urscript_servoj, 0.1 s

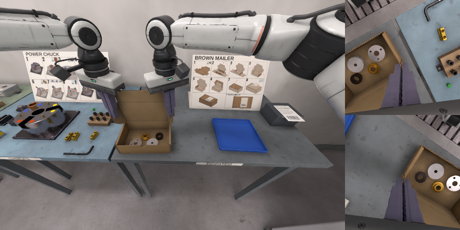R joints 110 10 -99 77 109 -92 47, 487 -31 155, 1 -7 -100, -30 95 -7, 2. L joints 121 31 -116 89 113 -85 25, 501 187 154, 1 6 -100, 43 90 6, 2. Torso joints 343. Base. Head -5 43. Camera 152 -8 458, 73 -7 -68, -9 -100 0
servoj([1.9222, 0.1808, -1.7365, 1.3439, 1.8957, -1.6142, 0.8238]) # right
rq_move(251) # right
servoj([2.1081, 0.5460, -2.0226, 1.5447, 1.9805, -1.4866, 0.4300]) # left
rq_move(251) # left
set_torso([0.343])
set_base([0.000, 0.000, 0.0000])
set_head([-0.0922, 0.7523])

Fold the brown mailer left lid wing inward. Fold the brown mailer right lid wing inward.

servoj([1.9422, 0.2000, -1.7560, 1.4077, 1.9032, -1.5444, 1.0622]) # right
rq_move(249) # right
servoj([2.1235, 0.5754, -2.0294, 1.5995, 1.9871, -1.4324, 0.6618]) # left
rq_move(249) # left
set_base([0.000, 0.000, -0.0003])
